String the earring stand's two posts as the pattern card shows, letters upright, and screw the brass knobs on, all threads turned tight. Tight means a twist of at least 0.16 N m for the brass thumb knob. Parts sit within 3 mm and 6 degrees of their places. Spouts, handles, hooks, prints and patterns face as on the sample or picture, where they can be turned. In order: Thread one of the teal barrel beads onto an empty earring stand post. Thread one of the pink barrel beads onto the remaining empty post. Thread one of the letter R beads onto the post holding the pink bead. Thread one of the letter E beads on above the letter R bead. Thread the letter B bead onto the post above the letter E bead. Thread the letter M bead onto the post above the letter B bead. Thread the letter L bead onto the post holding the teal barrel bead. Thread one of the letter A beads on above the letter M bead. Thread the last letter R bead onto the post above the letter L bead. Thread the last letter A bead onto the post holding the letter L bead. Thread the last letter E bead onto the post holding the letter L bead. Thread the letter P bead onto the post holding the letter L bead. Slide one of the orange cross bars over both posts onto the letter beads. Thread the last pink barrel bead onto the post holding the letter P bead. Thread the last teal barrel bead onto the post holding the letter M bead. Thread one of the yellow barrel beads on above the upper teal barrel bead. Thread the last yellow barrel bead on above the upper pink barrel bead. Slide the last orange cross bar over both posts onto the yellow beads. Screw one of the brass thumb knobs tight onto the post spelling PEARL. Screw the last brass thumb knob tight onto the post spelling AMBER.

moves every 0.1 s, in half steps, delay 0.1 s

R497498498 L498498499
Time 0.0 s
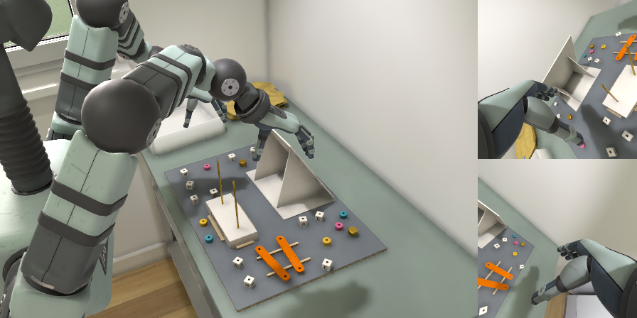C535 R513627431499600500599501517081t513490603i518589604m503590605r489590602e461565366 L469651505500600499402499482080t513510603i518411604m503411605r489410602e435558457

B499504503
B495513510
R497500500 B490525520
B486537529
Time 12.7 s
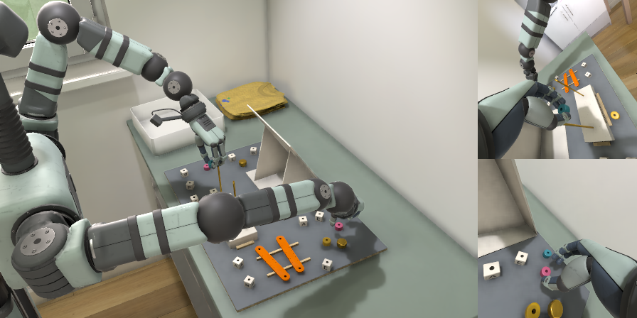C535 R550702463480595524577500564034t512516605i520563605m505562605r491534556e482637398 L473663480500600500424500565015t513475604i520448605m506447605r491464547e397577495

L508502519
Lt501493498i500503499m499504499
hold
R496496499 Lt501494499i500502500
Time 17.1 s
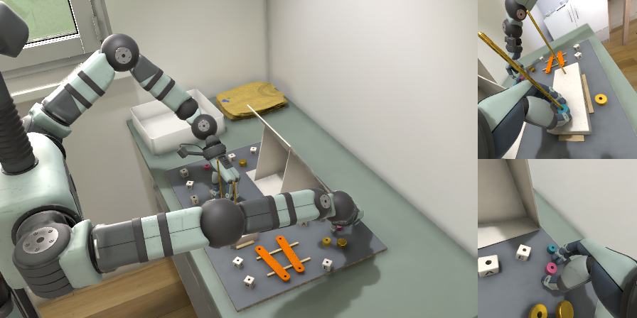C535 R551709464480595524577500564030t512518605i520561605m505561605r491534556e482643401 L476702486480595476420499560016t513477605i520448606m505447605r492466555e421604514

Rt500505500i500495500m500494500
Rt500501500i500499500m500498500 Lt500501500i500498500m500498500
Rt501512497i500494499m500494498r500500499 L497500500t500502500i500498500m500497500
Rt502524491i499488496m500488495r500500497 L501498506500496500500t500505500i500494500m500493501
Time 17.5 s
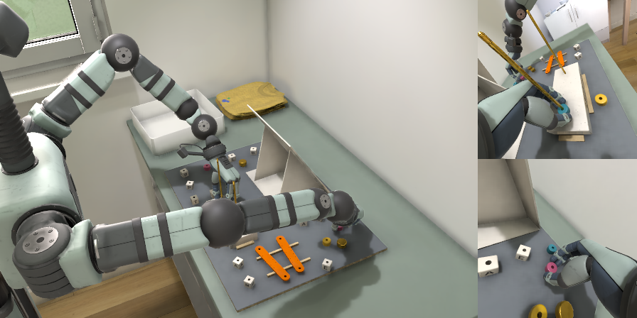C535 R551709464480595524577500564020t513524605i520556605m505557606r491534556e482643401 L476702486480595476420499560018t513478605i520447606m505447605r492466555e421604514

Rt503528488i498485495m499486494 L505496516499492502500t500507499i500491499m500489500
R496490499t502518493i498490497m499490496 L512492531497484500500t500505500m500489500r500500501
R493480500502498501500t502513495i499492498m500492497r500500498 L515488546496478502500t500502500m500496500
R486464499t501512496i499493498m501493498r500500498 L516484559496472502500i500499500m500501500
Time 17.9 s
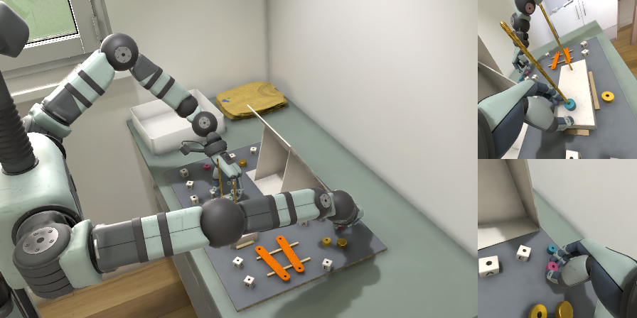C535 R551708464480595524576500564013t513528604i520554605m504554605r491534553e482642401 L478701491482595473415499553034t513484605i520438605m505436605r492466555e420605516

R474452498500496500500t501510497m500494498r500500498 L517484568493468502500
R458440496500494500500t501509497i499495498m500495498r500500498 L517484570493466502500r500501500
R444438498500490500500t501508498r500500498 L516486572494464501500
R437438498500488500500t501507498i499496499m500496498r500501498 L517484570494464501500
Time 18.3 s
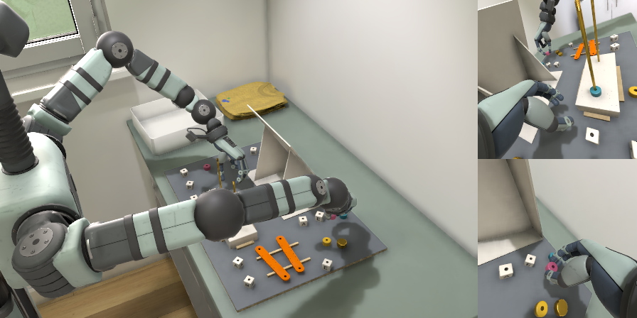C535 R544697463479595524574500567014t513527604i520554605m505554605r491534550e482632394 L482698505487593465405499531033t513484605i520438605m505437605r492466555e415606523

R432440497500488500500t501509497r500501498 L520486570494466501500
R430442497500488500500t501511496i499495499m500495498r500501498 L524488568494466501500
R430444500499486502500t501512496i499494498m500494498e484460465 L530490567494466501500
R428446499499484502500t501513496i499492498m500493498r500501499e482464467 L535492564494466498500
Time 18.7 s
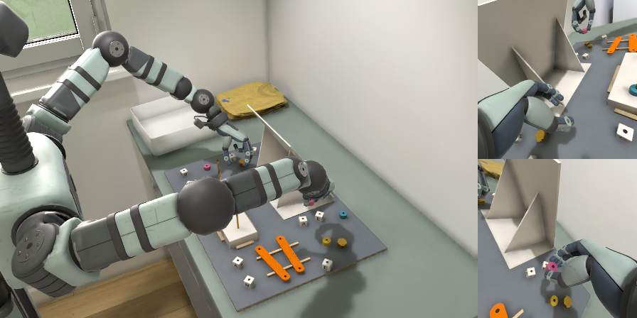C535 R529684463477595521567500574015t513527604i520554605m505554605r491535548e479618384 L488695521497591459400499505033t513484605i520438605m505438605r492467555e411607529

R428448499500486500500t501514495m500492497 L539496562494466498500
R427448498500486500500t501515495 L543498560494466498500
R426450499500486503500t501514496 L546500555494466498500
R426452499500486503500t501513496i499493498m499494498 L550502553494466498500
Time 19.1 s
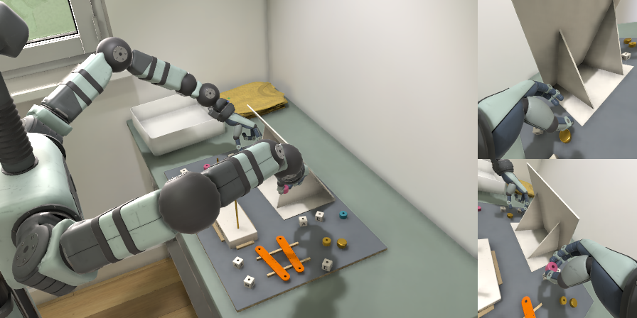C535 R514673462475595518559500581014t513527604i520554605m505554605r491536547e474609376 L497695534509589455402499480033t513484605i520438605m505438605r492467555e412613533

R424454498500486500500t501512496i499494498 L552506551494466498500
R424456498500486500500t501510497i499495498m500495498 L551512548495466496500
R424460498500488500500t501509498i500496499 L552516544495466496500
R431472498500490500500t501508498m500496499 L545520536495468496500
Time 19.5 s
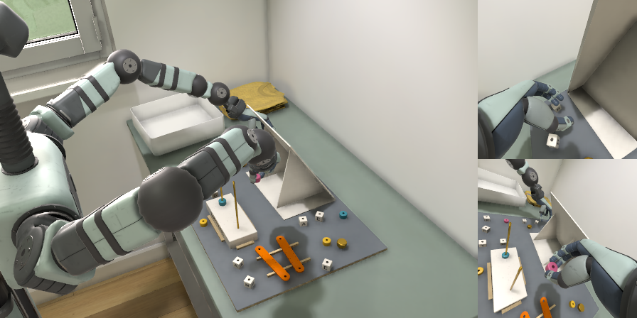C535 R497664462473595516550500586014t512527604i520554605m505554605r491536547e469602370 L509697546522586455410499455033t513484605i520438605m505438605r492467555e416622533

R444484498500492500500 L536522529497474498500
R461496498499494502500t501508498i499496499 L526518519500482497500
R476504499499496502500t501506498i499497499m500497499 L513512510500488497500
Rt501504499i499498499 L504506505
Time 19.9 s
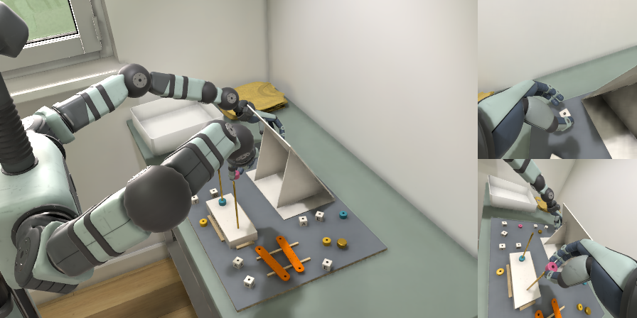C535 R487661462472595514546500589015t512527604i520554605m505554605r491536547e465598367 L517701552531585457419499441033t513484605i520438605m505438605r492467555e421631531

R494500498502498501500m500498499r500500501 L500500500
Rt501505499
Rt501508498i499496500m500496499
Rt501510497i499495499m500495498
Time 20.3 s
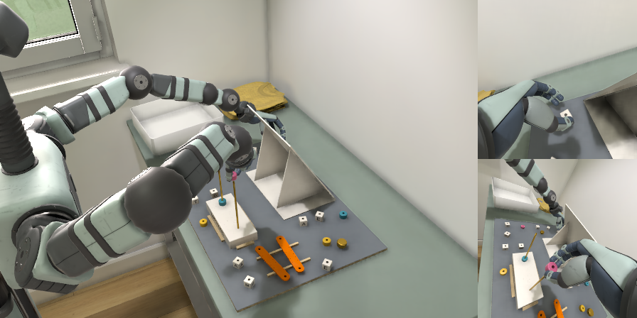C535 R486661461471595514545500589016t513526604i520554605m505555605r491536548e466599367 L517702553532585457420499439033t513484605i520438605m505438605r492467555e422633531

Rr500500499
Rt501508498m500496499
Rt500506498i500497499m500497499
hold
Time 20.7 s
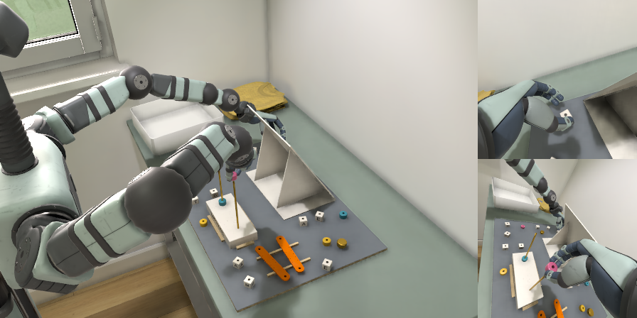C535 R486661461471595514545500589015t513527604i519554605m505554605r491536547e466599367 L517702553532585458420500440033t513484605i520438605m505438605r492467555e422633531

Rt500505499m500497499
R501500498r500500501 L497498498
Rt501508498i499496499 L498496496
Rt501508498i499497499
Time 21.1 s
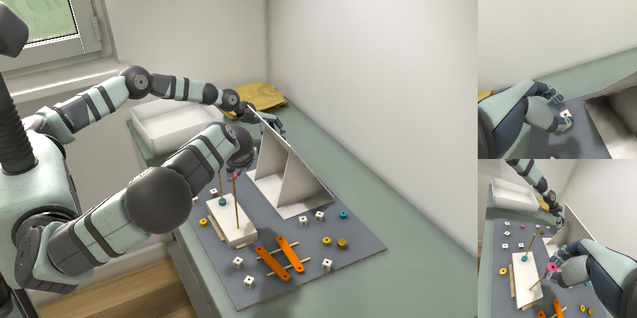C535 R486662461471595514545500589015t512526604i520554605m505554605r491536548e466599367 L517702553532585457420500440033t513484605i520438605m505438605r492467555e422633531

Rt501507498
Rt501506498
hold
R497500498500500497500 L497502498
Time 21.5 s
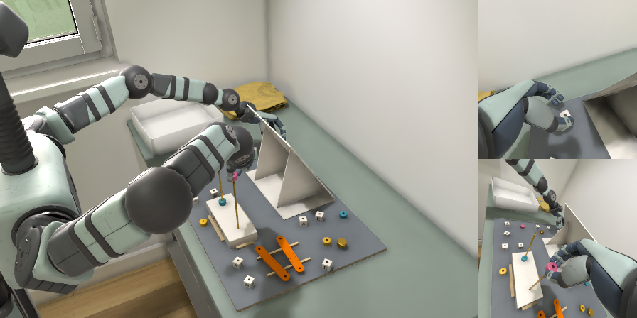C535 R486662461471595514545500589015t513526604i519554605m505554605r491536548e466599367 L517702552532585458420500440033t513484605i520438605m505438605r492467555e422632531

R497500498499500492500t501509498i500495499m500495498 L497508498
R497502498500500490500t501511497i500494499m500494498r500500499 L497518498
R495502496500500490500 L496524499
R497504498499500492500t501510497m500495498 L497526498
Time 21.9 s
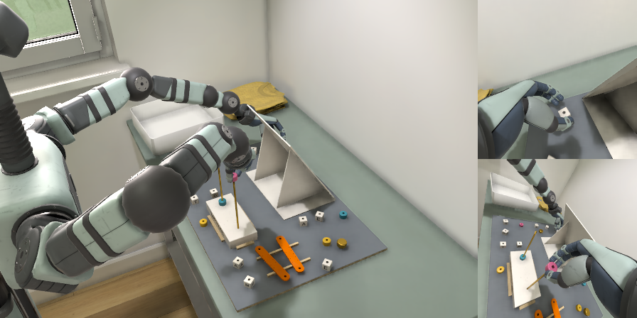C535 R486662461476596514545498590014t513527604i520554605m505554605r491536548e465598367 L517705552532585458420499440033t513484605i520438605m505438605r492467555e422634531

R497506498t501507498i499496499m500496499 L497522498
R498510499t500505499i499497499m500497499 L498512499
R498514499t500504499i499498499m500498499r500500501
R498526499t500503499m500499499r500499502e515518504
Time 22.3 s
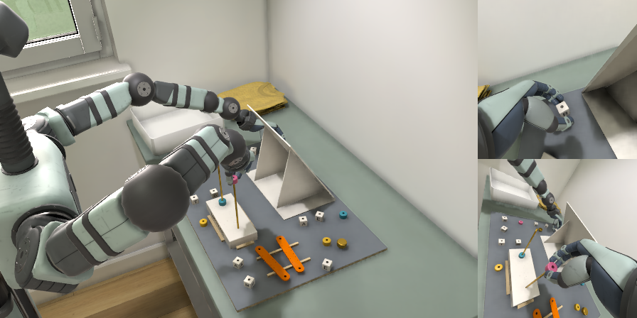C535 R486664461479597513545497590015t513526604i520554605m505554605r491536547e465598367 L517709552532585457420499440033t513484605i520438605m505438605r492467555e423638531

R498544499t500502500i500499500r500499503
R498562499t501504499r500499503
R498576499t501508498i499496499m500496499r500500501
R498584499m500497499r500500499
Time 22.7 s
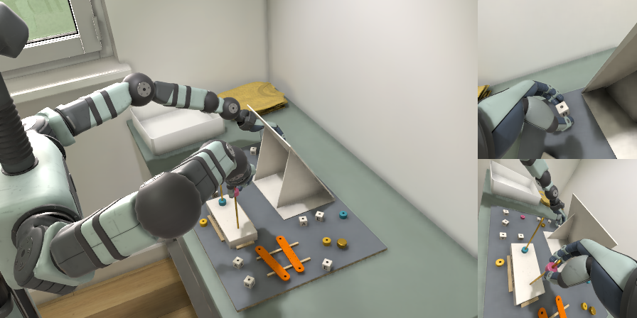C535 R486675461479597513544497590016t513526604i520554605m505554605r491535550e468602368 L517709552532585458420500440033t513484605i520438605m505438605r492467555e423638531

R498588499t501506499i499497499
R498582499
R498574499t501505499
R498558499t500504499m501498500
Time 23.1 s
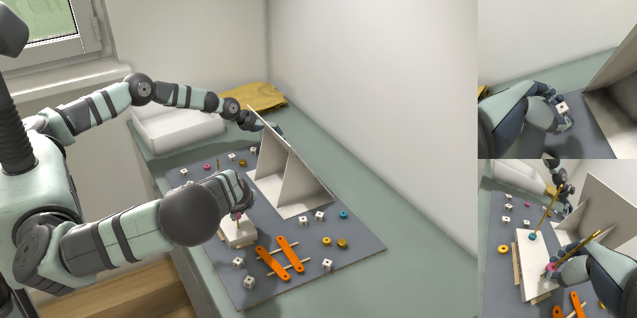C535 R486694461479597513544498590015t513526605i519554605m505554605r491535549e474611372 L517709552532585458420500440033t513484605i520438605m505438605r492467555e423638531

R498536499t500503499i500498500m501499500r500500501
R497518498t500502499i500499500r500500502
hold
R498500499t500502500r500500502
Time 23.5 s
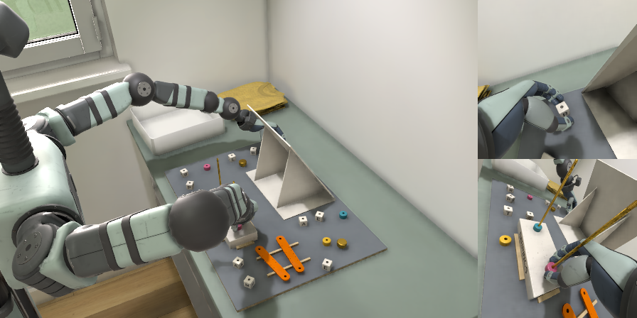C535 R486701461479597513544497590016t513526604i520554606m506555605r491535550e477616374 L517709552532585458420500440033t513484605i520438605m505438605r492467555e423638531

hold
Rt501504499
Rt500502500m500499500 Lt500495499i500503500m500503500
R498500499t500500499i500501500m499500500r500500499 Lt500494500i500504500m500505500
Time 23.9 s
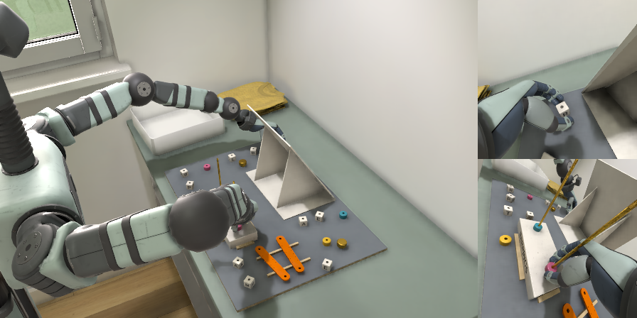C535 R486701461479597513544497590016t513526605i520554606m506555605r491535552e477616374 L517709552532585458420500440033t513484605i520438605m505438605r492467555e423638531

Rt500499500m500501500 Li500505500m500505500
Rt500499500i500501500 Lt500496500i500504500m500505500
Rt500498500i500501500m501502500 Lt500496500i500504500m500505500
Ri500502500m500502500 Lt500496499i499501500m500502500
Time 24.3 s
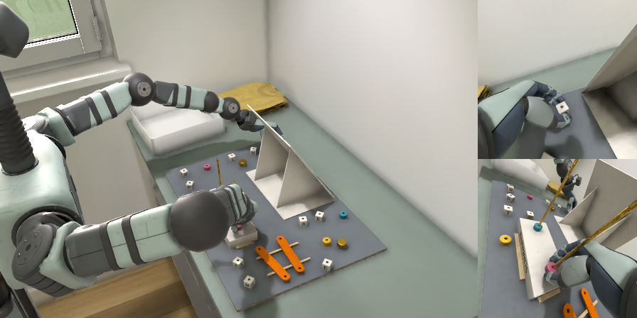C535 R486702461479597513544497590019t513524605i520555606m506556606r491535551e477616374 L517709552532585458420500440021t513477605i520443605m505444605r492467555e423638531

R504498498t500495500i500505500m500505500r500500501e504510498 Lt501483495i499508498m500507497r500499498
R514496501t500493500i500506500m500506500r500499503 Lt499500500i500502500m500501500r500499500
R533494502m500504500 L497492498t500492498i499505499m500505498r500500499
R555492506r500500503 L492482497500504500500t502482493i498509497m500510496r500500498
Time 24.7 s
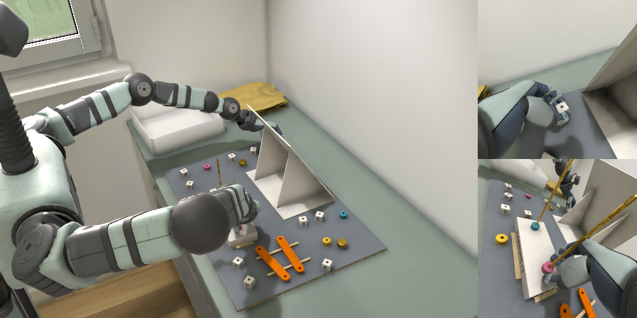C535 R489701461479597513544497590030t512519605i520561606m506561606r491534553e478617373 L517709552532585457420499440016t513475604i520445605m505446605r491466555e423638531

R576488509r500500502 L480468490500506500500t502478491i498510496m500511495
R590486510 L461456478500506500500t502482493i499508497m500509496r500500498
R598486513499500502500 L445446464t501484495i500508498m499509497r500500498
R599486514 L433444450t501485495r500500498
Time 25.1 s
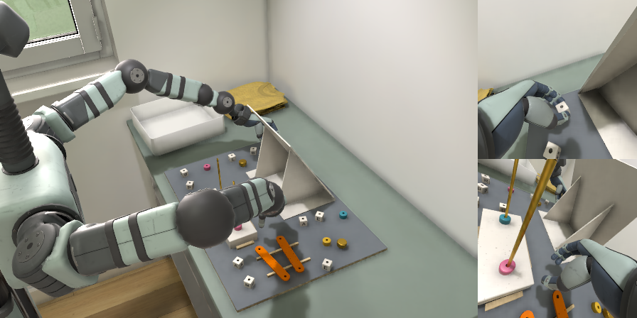C535 R507699464478597513544498590033t512517604i520562606m506562606r491534555e479618378 L512702549530585456418500442014t513473604i519446605m506447605r492466552e419629532

R598488516499500502500 L432446437t501486495i499507498m499508497r500500498
R600492517 L438448429t501488497i499505499m500506498r500500498
R593500520 L449448424t501491498i499504499m500505498r500499498
R577508520500502500500 L456452425499502502500t501492498m500504498r500499498
